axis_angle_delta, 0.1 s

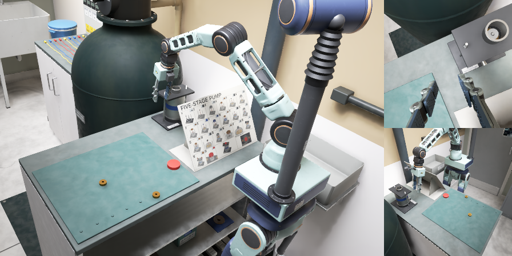R 679 63 212, 25 -3 -97, -15 -99 0, 48. Base. Camera -464 911 974, 61 -57 -55, -64 -76 8

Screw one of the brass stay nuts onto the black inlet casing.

position: -2.1 4.8 -1.1; rotation: 0.01 0.27 0.96 6.7
base: 0.0 0.0 0.0
